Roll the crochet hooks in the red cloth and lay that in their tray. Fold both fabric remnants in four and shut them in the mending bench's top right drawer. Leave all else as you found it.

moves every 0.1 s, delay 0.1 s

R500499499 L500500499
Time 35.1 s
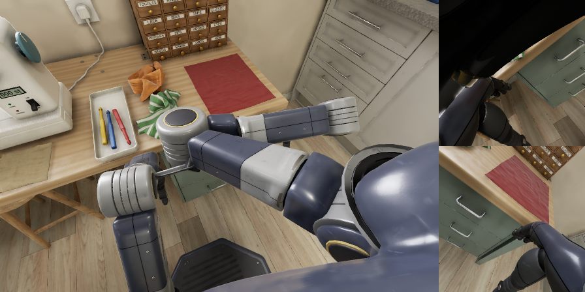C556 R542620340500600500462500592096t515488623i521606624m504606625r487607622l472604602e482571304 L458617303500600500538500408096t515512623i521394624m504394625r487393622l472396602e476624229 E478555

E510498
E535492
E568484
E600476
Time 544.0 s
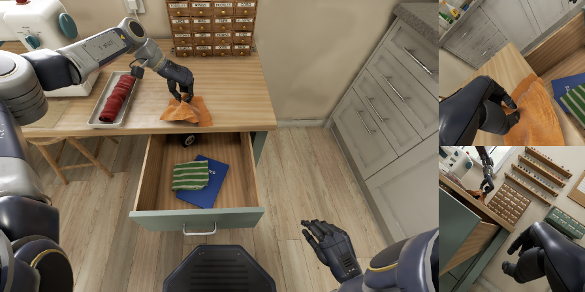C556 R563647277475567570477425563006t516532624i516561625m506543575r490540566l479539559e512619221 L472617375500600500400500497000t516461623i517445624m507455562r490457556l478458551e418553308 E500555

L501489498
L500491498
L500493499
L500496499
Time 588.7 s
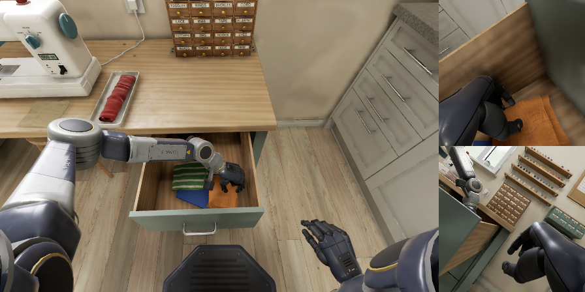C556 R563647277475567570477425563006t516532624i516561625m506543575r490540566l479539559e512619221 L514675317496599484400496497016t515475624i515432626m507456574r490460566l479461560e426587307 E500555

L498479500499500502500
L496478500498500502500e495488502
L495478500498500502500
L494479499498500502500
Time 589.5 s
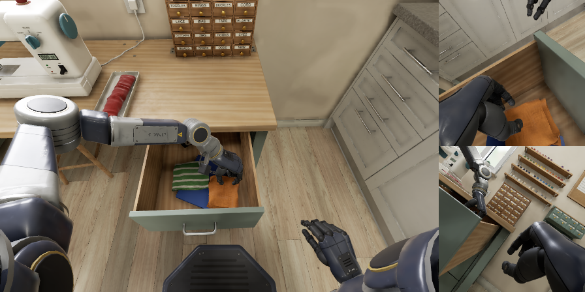C556 R563647277475567570477425563006t516532624i516561625m506543575r490540566l479539559e512619221 L509657317491597479401490497016t515475624i515432626m507456574r490460566l479461560e421574309 E500555

L490483499499500501500
L488484499499500502500
L487484500
L486484500498500501500
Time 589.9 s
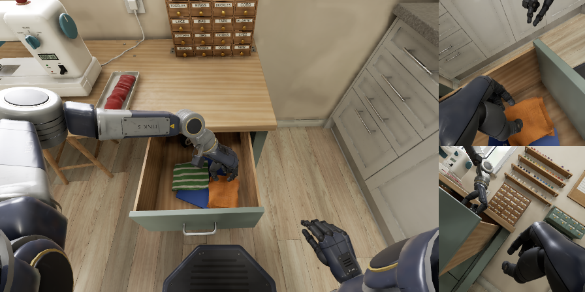C556 R563647277475567570477425563006t516532624i516561625m506543575r490540566l479539559e512619221 L505650317489597478401488498016t515475624i515432626m507456574r490460566l479461560e417569308 E500555

L485485499498500501500
L484487500
L486489500499500501500
L490492499
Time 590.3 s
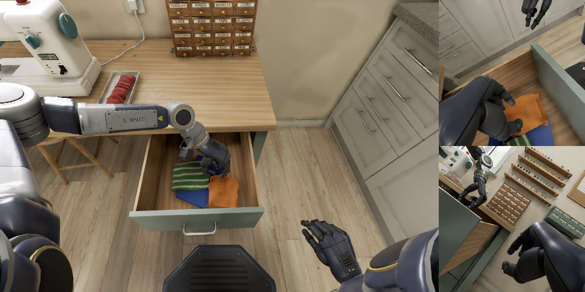C556 R563647277475567570477425563006t516532624i516561625m506543575r490540566l479539559e512619221 L498644317488596476401487498016t515475624i515432626m507456574r490460566l479461560e411565306 E500555

L493495499
hold
L499499499
hold
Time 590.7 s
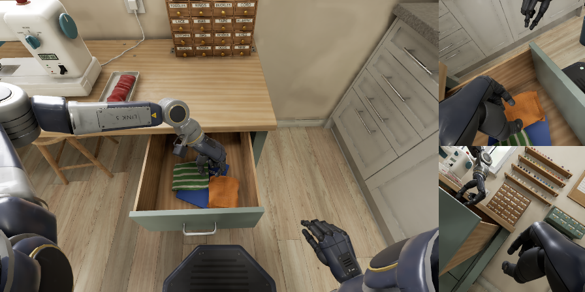C556 R563647277475567570477425563006t516532624i516561625m506543575r490540566l479539559e512619221 L495642317488596475401487498016t515475624i515432626m507456574r490460566l479461560e409563304 E500555

hold
R497502499m500500499 L498496499
R492504499t500505499i501495499 L496491499501499500500
R487507498501499501500t500502500i500498500 L493485499501499499500
R484509497502498501500t500505499i500495499m500500499e493496503 L489480500502498498500
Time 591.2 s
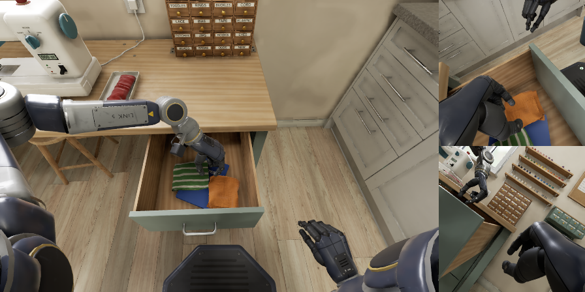C556 R560648277474566570477425562002t516534624i516559625m506543574r490540566l479539559e511618220 L494639317488596476401487497016t515475624i515432626m507456574r490460566l479461560e408562303 E500555

R480511497503497501500t499501501i499500501m499500500e491495504 L487477499502498498500
R478512497503497501500t500503499i501497499 L485475499502498498500
R478512497502497501500t501509497i502491497m500500498r500500498l500501498 L484476499502498498500
R479511497502497501500t500504500i501496500m500500501r500500501l500501500 L483478499502498498500
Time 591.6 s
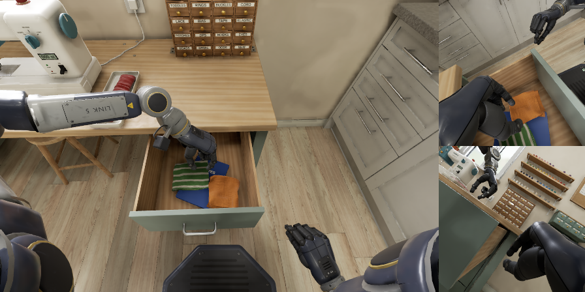C556 R551653276470563572476422559000t515537624i516556625m506543574r490540566l479539559e507615221 L488629317492597479401491493016t515475624i515432626m507456574r490460566l479461560e401557298 E500555

R481510498502497501500t499500501i499500501r500500501l500500501e494495503 L482481499502498498500
R483508499502498501500t499500501i499500501e494496505 L482485499502498498500t500503500i500497500
R484506499502499500500t500503500i500497500e494495502 L481489499502497498500
R484505499501499500500 L480491499502496498500i500497500
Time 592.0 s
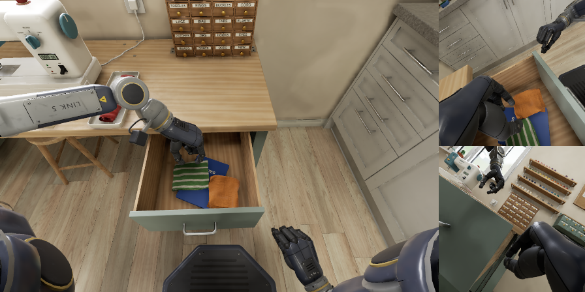C556 R543657276467561573475420555000t515539624i516554625m506543575r490540566l478539560e505612221 L480622318496598482401494490018t515476624i515431626m507456574r490460566l479461560e393553289 E500555

R485504499t500501500 L479492499502496498500t501505500i500495500
R486504500501500501500t501507497i502492497m500500498r500500498l501500499 L479493499502496498500t501503500i500497500e484504476
R486504500t501505499i501495499m501500497r500500497l501500497 L479493499502495498500t500507500i500494500
R486504500t500504499m501500497r500500497 L478493499502495498500t500503500i500497500
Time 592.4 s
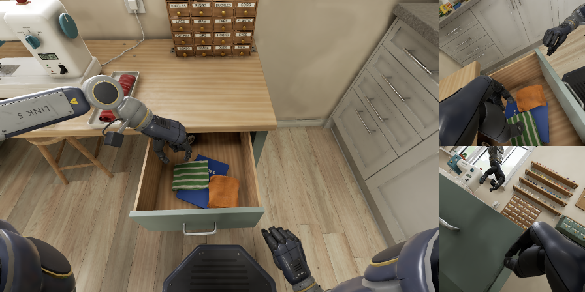C556 R536659276467559573476420554000t515541624i517551625m506543574r490540565l479539559e502609221 L471619318501599485401498483024t515480624i515426626m507456574r490460566l479461560e386553279 E500555

R486504500t500504499m500500497r500500497l500500498 L477494500502496498500t500507500i500493500
R487503500t500505498i500495498m500500497l500501498 L476494500502496498500t500503500i500497500
R487503500501500500500m500500497r500501498 L476494500502495498500t500508500i500493500
R487503500t501506499 L476494499502495498500t500503500i500497500
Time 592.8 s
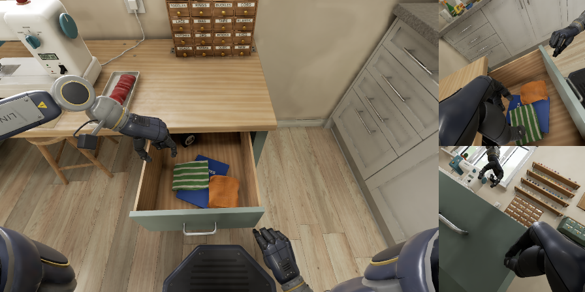C556 R530661277467559573476420554000t515540624i517551626m506544570r490540562l479540556e499606220 L461616318505599488403502476033t515486624i515420626m507456574r490460566l479461560e380554267 E500555

R488503500501500501500t501505499i501496499r500501499 L475495499502495498500t500508500i500492500
R489503500 L474495499502496498500t500503500i500497500
R489502501 L473495500503496498500t500508500i500492500
R489502501 L472496500502495498500t500504500i500496500
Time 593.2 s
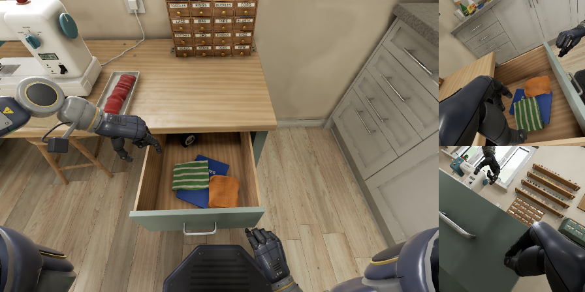C556 R524662277466558574476419553000t515541625i517552626m507543568r490541561l479540555e498604220 L449614318509599492405506470043t515493625i515413626m507456574r490460566l479461560e377556255 E500555

R490502501501500500500 L472497500502495498500t500508500i500492500
R491502501 L472497500502496498500t500505500i500496500
R492502502 L471497500502496498500t500508500i500493500e498509477
R492501502501500501500 L470497500502495498500e500509479
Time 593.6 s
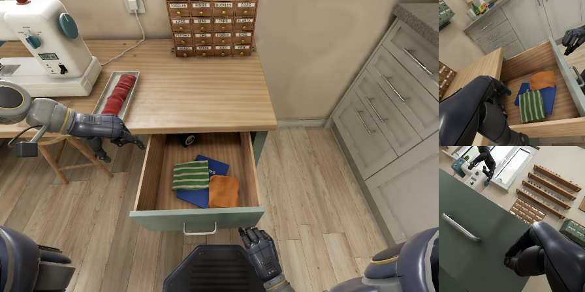C555 R518658278466558574476418552000t515541625i517552626m507543568r490541561l479540555e495597221 L435608319513599496408511463056t515501625i515405626m507456574r490460566l479461560e374553245 E500555

R493501502 L469497500502495499500t500506499i500494499e500507480
R494501503 L469498500502496499500t500505499i500496499
R496500503t501504498i501496499 L471498500502496498500t500505499i500495499
R497500502 L475499500502496498500
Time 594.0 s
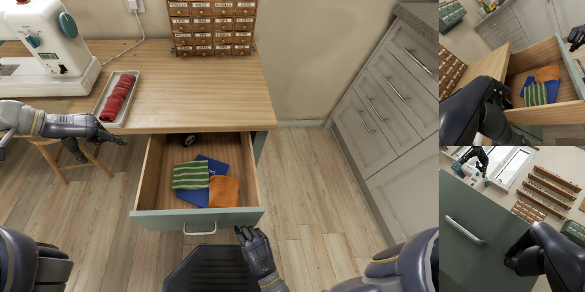C555 R515658280466557575477418552000t515541625i517552626m507543568r490541561l479540555e494596221 L421607319516599501411515457067t515509624i515398625m507456574r490460566l479461560e374556237 E500555

R498500501t500504498 L482499500t500502499i500497499
R499500501501500500500i500497499 L487499499501498500500
hold
L499500499
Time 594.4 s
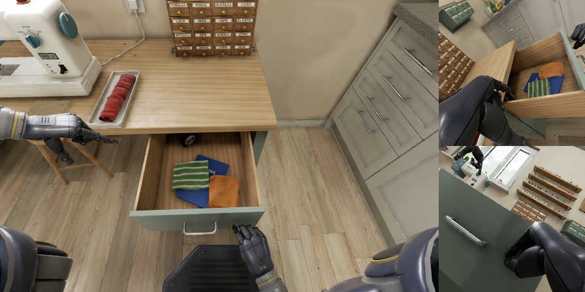C555 R514658281466556575477417551000t515540624i517551626m507543568r490541561l479540555e494595221 L414607319518598503413517454071t515511623i515395624m507456574r490460566l479461560e375558233 E500555

hold
Rt500504498
hold
hold
hold
Ri501499499
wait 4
Rt501504499i500501500
hold
hold
hold
Rt500504498
hold
hold
hold
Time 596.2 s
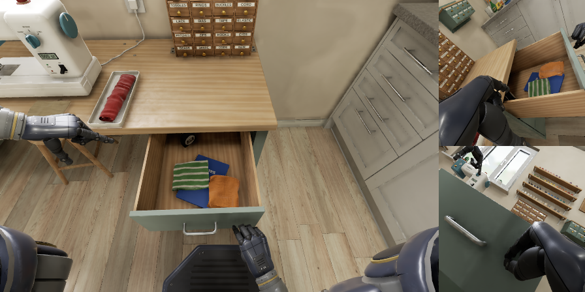C555 R514658281466556575477417551000t515538623i519549625m507543568r490541561l479540555e494595221 L414607319518598503413517454072t515512623i515394624m507456574r490460566l479461560e375558233 E500555

hold
hold
hold
hold
hold
hold
Ri500502500
Ri500502500
Ri500502500
Ri500502500
Ri500502500
Ri500502500
Rt500504499i500502500
Ri500502500
Ri500502500
Ri500502500
Ri500502500
Ri500502500
Ri500502500
Ri500502500
Ri500502500
Ri500502500
Ri500502500
Ri500502500
Ri500502500
hold
hold
hold
hold
hold
hold
hold
hold
hold
hold
hold
Rt500503499
hold
hold
hold
hold
hold
hold
hold
hold
hold
hold
hold
hold
hold
hold
hold
Rt500504499
Ri500502500
hold
hold
hold
hold
hold
hold
hold
hold
hold
hold
hold
hold
hold
hold
hold
hold
hold
hold
hold
hold
hold
hold
hold
Ri500502500
hold
hold
hold
hold
hold
hold
hold
hold
hold
hold
hold
hold
hold
hold
hold
hold
hold
Rt500503498
hold
hold
hold
hold
Rt500504499
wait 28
Rt500504499
hold
hold
hold
hold
hold
hold
Rt500504499
hold
Ri499501500
hold
Ri500501500
hold
hold
hold
hold
hold
hold
Ri500502500
Ri500502500
Ri500502500
Ri500502500
Ri500502500
Ri500502500
hold
hold
hold
hold
hold
hold
hold
hold
hold
hold
hold
hold
hold
Ri500502500
hold
hold
hold
hold
hold
Rt500503499
hold
hold
hold
hold
hold
hold
hold
hold
hold
hold
R500502500t500504499
R500505501
R501505502
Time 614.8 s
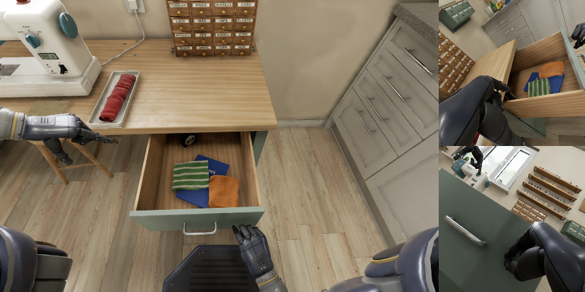C555 R514658281466556575477417551000t514538623i519549625m507543568r490541561l479540555e494596221 L414607319518598503413517454072t515512623i515394624m507456574r490460566l479461560e375558233 E500555

R501505502
R500505502e504503497
R500505502e504503496
R501505501
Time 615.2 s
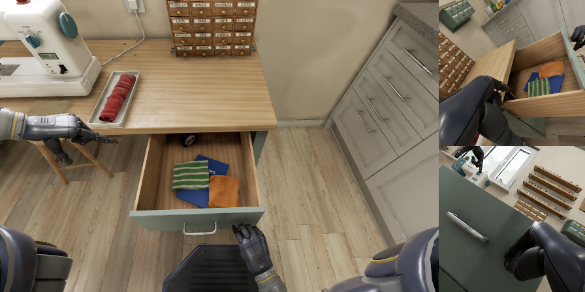C555 R514661282466556575477417551000t514538623i519549625m507543568r490541561l479540555e495597221 L414607319518598503413517454072t515512623i515394624m507456574r490460566l479461560e375558233 E500555

R501505502
R500504503
R500504503
R501504503500501501500
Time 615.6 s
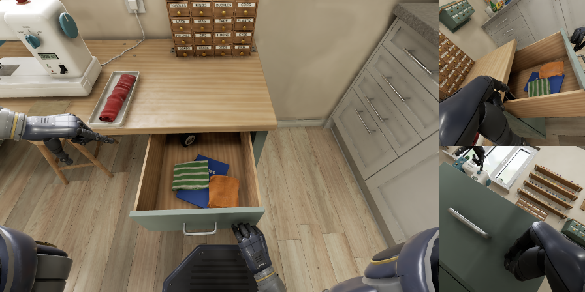C555 R514663283466556575477417551000t514538623i519549625m507543568r490541561l479540555e496599221 L414607319518598503413517454072t515512623i515394624m507456574r490460566l479461560e375558233 E500555

R501504504
R501503504
R501503505
R501502507
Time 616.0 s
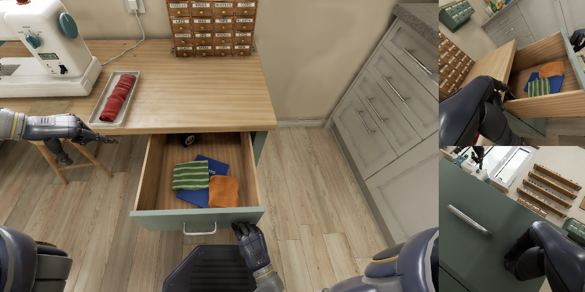C555 R514665284466556576478417551000t514537623i519548625m507543568r490541561l479540555e497600222 L414607319518598503413517454072t515512623i515394624m507456574r490460566l479461560e374558233 E500555

R500501508500501499500t500504499i499505501e500500499
R500501508i500505501e501499498
R501501508500501500500t500504498i500505501e501500499
R501501508i500505501
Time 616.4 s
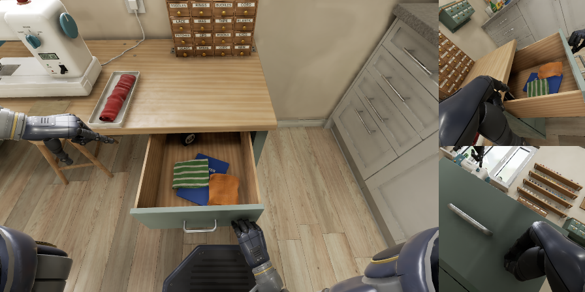C555 R514665287467556576477417551000t514537624i519547624m507543568r490541561l479540555e497600222 L414607319518598503413517454072t515512623i515394624m507456574r490460566l479461560e375558233 E500555

R500501508500501500500i500505501
R500501508
R500501508499501500500t500504499i500506501
R500501508i500506501
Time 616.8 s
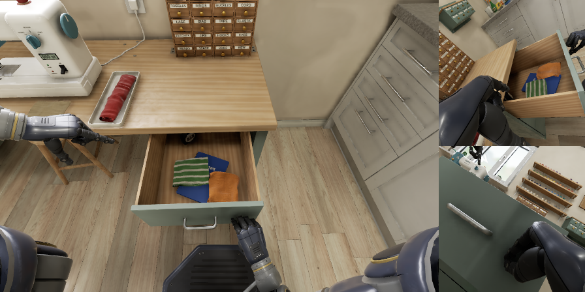C555 R514665289467556576478417551000t514536623i519547624m507543568r490541561l479540555e497600222 L414607319518598503413517454072t515512623i515394624m507456574r490460566l479461560e375558233 E500555

R500500508i500506501
R501500508500501500500i500506501
R501501509
R500501509t500504498
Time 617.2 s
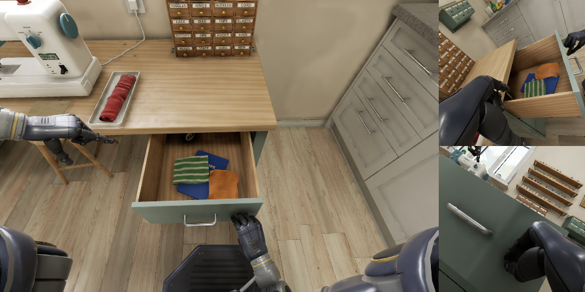C555 R513665292468557576479418552000t514536623i519546624m507543568r490541561l479540555e497600223 L414607319518598503413517454072t515512623i515394624m507456574r490460566l479461560e374558233 E500555

R500501508
R501501508500501500500i500507501
R501501508i500507501
R500501508i500507501
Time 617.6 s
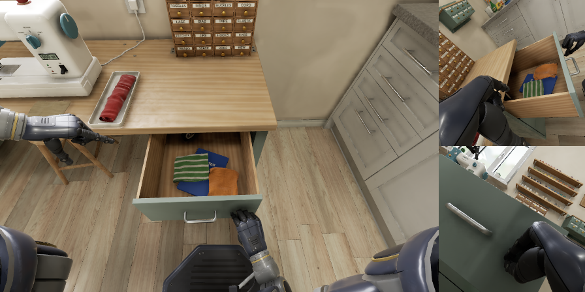C555 R513665294468557576479418553000t514536623i519546624m507543568r490541561l479540555e496600224 L414607319518598503413517454072t515512623i515394624m507456574r490460566l479461560e374558233 E500555

R500500508500501499500i500507501
R501500508i500507501
R501501508i500507501
R501501508500501500500i500507501
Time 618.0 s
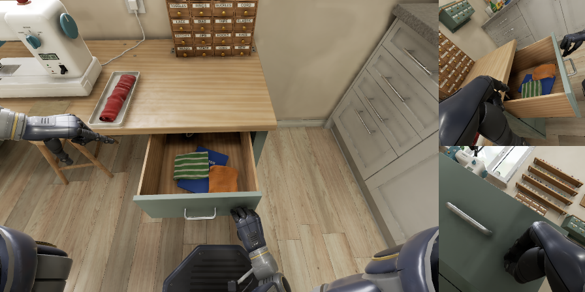C555 R513665297469557576479418553000t514536623i519546624m507543568r490541561l479540555e496600225 L414607319518598503413517454072t515512623i515394624m507456574r490460566l479461560e374558233 E500555

R501501508i500507501
R501501508t501503499i500507501
R501501508t500503499
R501500508500501500500i500507501
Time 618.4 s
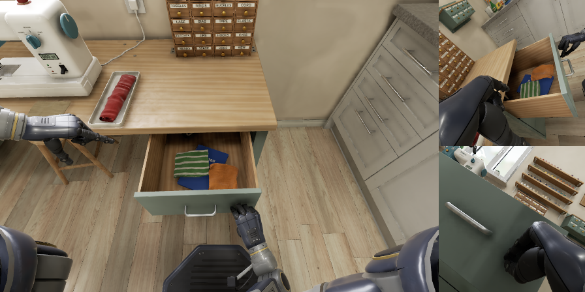C555 R513665299470557577479418553000t514536623i519546624m507543568r490541561l479540555e496600226 L414607319518598503413517454072t515512623i515394624m507456574r490460566l479461560e375558233 E500555

R501501508i500507501
R501501508i500508501
R501501509i500508501
R501500509500501500500i500507501
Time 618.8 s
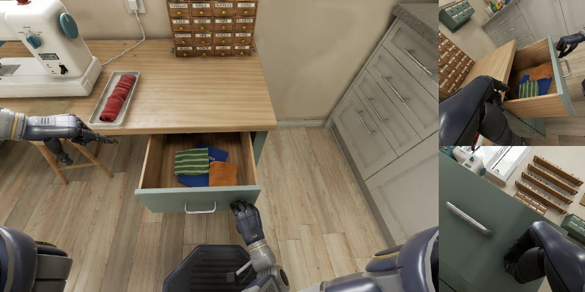C555 R513665302470557577480418553000t513536623i519546624m507543568r490541561l479540555e496601226 L414607319518598503413517454072t515512623i515394624m507456574r490460566l479461560e375558233 E500555

R501500508i500508501
R501501508i500508501
R501501508i500508501 L501499500
R501500508499501500500
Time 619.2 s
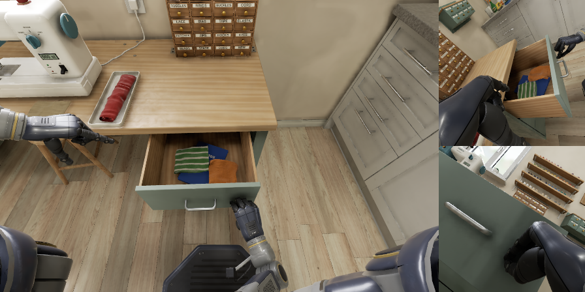C555 R513665304471557577480418553000t513536623i519546624m507543568r490541561l479540555e496601227 L414607319518598503413517454072t515512623i515394624m507456574r490460566l479461560e375558233 E500555

R501500508
R501501508
R501501508
R501500508500501499500
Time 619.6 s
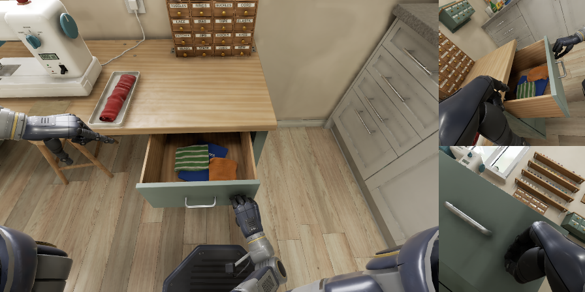C555 R513665307471558576481418554000t513537622i519548623m507543568r490541561l479540555e496601228 L414607319518598503413517454072t515512623i515394624m507456574r490460566l479461560e375558233 E500555

R501500508t501502500
R501500508
R501501508500501500500
R501501508i499505503
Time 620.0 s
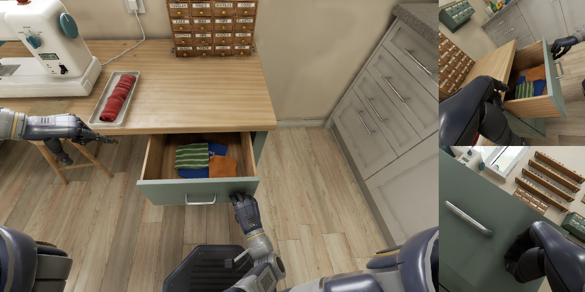C555 R513665309472558576480419555000t513537622i519548623m507543568r490541561l479540555e496601229 L414607319518598503413517454072t515512623i515394624m507456574r490460566l479461560e375558233 E500555

R501500508
R501500508
R502500508500501500500
R502501508t501503499
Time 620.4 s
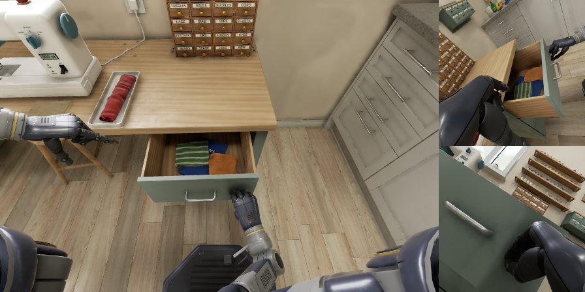C555 R513665312472558576481419555000t513537623i519548624m507543568r490541561l479540555e496601230 L414607319518598503413517454072t515512623i515394624m507456574r490460566l479461560e375558233 E500555

R502501508
R501500508
R501500508500501500500
R501500508
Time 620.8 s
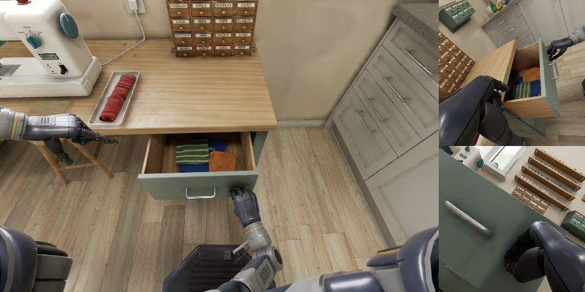C555 R513665314473558576481419555000t513537622i519548624m507543568r490541561l479540555e496602231 L414607319518598503413517454072t515512623i515394624m507456574r490460566l479461560e375558233 E500555

R501500508
R502500508501501500500
R502500508
R501500508500501499500e498499507
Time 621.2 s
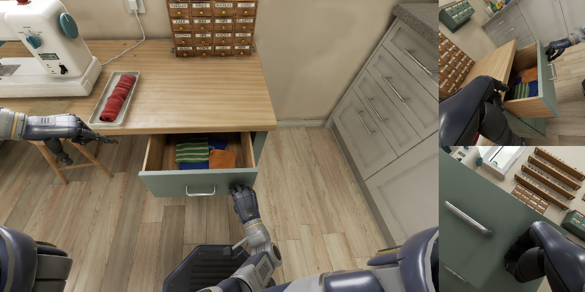C555 R512665317473558577482419555000t513537622i519547624m507543568r490541561l479540555e496602232 L414607319518598503413517454072t515512623i515394624m507456574r490460566l479461560e375558233 E500555

R501500508
R502500508500501500500t501502499
R502500508
R502500508500502500500
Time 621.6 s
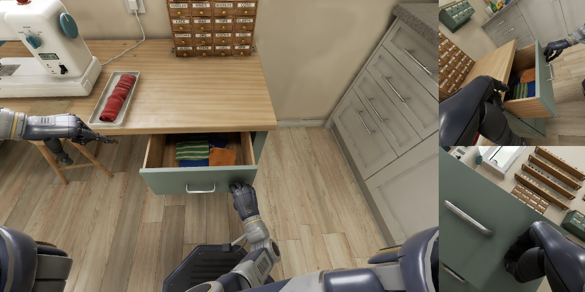C555 R512665319474559577482419556000t513537622i519547624m507543568r490541561l479540555e495602234 L414607319518598503413517454072t515512623i515394624m507456574r490460566l479461560e375558233 E500555

R502501508i500506502
R501500508
R501500508
R501500508500501500500
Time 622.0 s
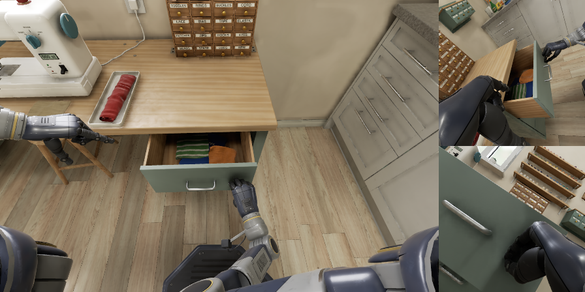C555 R512665322475559577482419556000t513537622i519547623m507543568r490541561l479540555e495602235 L414607319518598503413517454072t515512623i515394624m507456574r490460566l479461560e375558233 E500555

R501500507
R501500507
R501500508500501500500
R501500508
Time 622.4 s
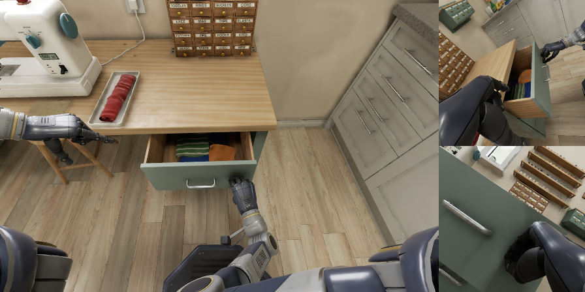C555 R512665324475559577483419556000t513537622i519547623m507543568r490541561l479540555e495602236 L414607319518598503413517454072t515512623i515394624m507456574r490460566l479461560e375558233 E500555

R501500508
R501500508500501500500
R501500508
R501500508500501499500
